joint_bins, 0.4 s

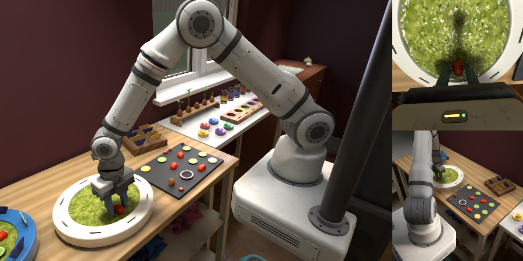R joints -47 46 102 1 33 45, 431 395 852, -1 0 -100, 2 -100 0, 36. Torso joints 545. Base. Camera -101 689 1406, 56 -69 -45, -77 -64 3

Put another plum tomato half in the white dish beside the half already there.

132 117 133 128 134 133 84 128 128 128 128
